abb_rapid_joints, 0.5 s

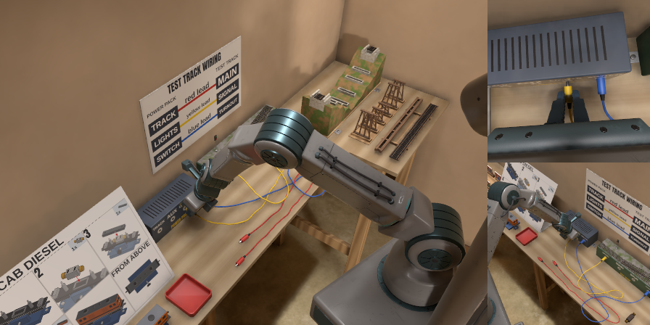R joints -41 55 -23 97 73 15 -54, 635 257 51, 39 16 -91, 28 -96 -5, 12. Torso joints 579. Camera -186 676 1104, 58 -43 -69, -59 -80 0
MoveAbsJ [-40.6,54.6,-22.6,97.0,72.7,15.3,-53.6], vmax, fine, tool0;
g_MoveTo 11.6;
Set_torso [578.6];

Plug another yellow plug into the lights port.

MoveAbsJ [-41.5,56.8,-25.1,93.5,70.3,17.8,-49.6], vmax, fine, tool0;
g_MoveTo 0.0;
